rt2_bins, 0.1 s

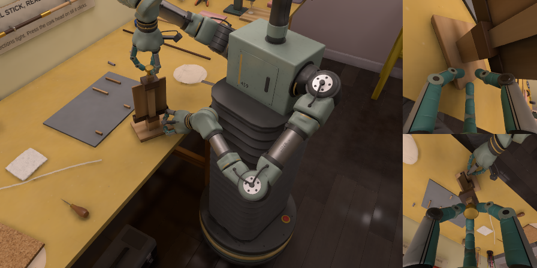R 371 -237 331, -3 -15 -99, 93 37 -8, 25, tips 0 -18 146, 18 12 146, -18 11 146. L 319 -239 40, 8 -82 -57, 5 -57 82, 24, tips 0 20 147, 17 -10 147, -18 -10 147. Base. Camera 862 524 921, -48 -51 -71, -72 69 0

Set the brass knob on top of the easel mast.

0 128 128 128 128 131 148 208 128 126 128 130 129 128 126 129 128 128 128 128 128 128 128 202 128 128 128 128 128 128 128 128 128 128 128 128
